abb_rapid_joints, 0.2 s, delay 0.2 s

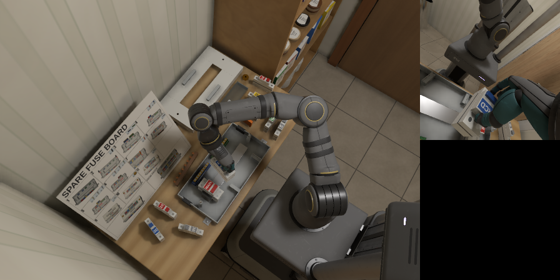R joints -132 -64 -89 94 -29 105 -114, 373 76 168, -1 2 -100, -96 27 1, 26, tips 14 12 104, 14 64 105, 5 38 53. Torso joints 526. Base. Camera 221 409 1290, 19 -31 -93, -81 -58 3
MoveAbsJ [-132.5,-63.5,-89.0,93.8,-29.0,105.3,-113.9], vmax, fine, tool0;
g_MoveTo 25.9;
Set_thumb [13.8,12.3,104.5];
Set_index [14.2,63.7,105.3];
Set_middle [5.3,37.9,52.6];
Set_torso [526.0];
Set_base [0.0,0.0,0.0];

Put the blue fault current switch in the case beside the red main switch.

MoveAbsJ [-141.6,-65.3,-98.5,94.3,-34.8,102.5,-125.9], vmax, fine, tool0;
g_MoveTo 10.4;
Set_thumb [15.9,36.6,99.2];
Set_index [16.0,40.1,98.3];
Set_middle [5.3,37.9,52.5];
Set_base [0.1,0.1,0.0];
